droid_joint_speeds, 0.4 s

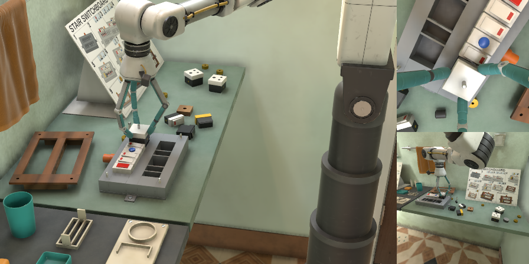R joints 46 39 -71 110 53 -90 64, 506 -145 74, 3 0 -100, 100 0 3, 44, tips 0 -25 198, 27 14 199, -26 14 199. Torso joints 519. Base. Camera 88 1057 779, 19 -85 -49, -98 -21 -1

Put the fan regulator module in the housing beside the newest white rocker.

[-0.02, -0.01, -0.01, -0.03, -0.02, 0.03, -0.01, 0.83, 0.000, 0.000, 0.000, -0.005, 0.004, 0.000, 0.000, 0.000, 0.000, 0.000, 0.000, 0.000, 0.000]
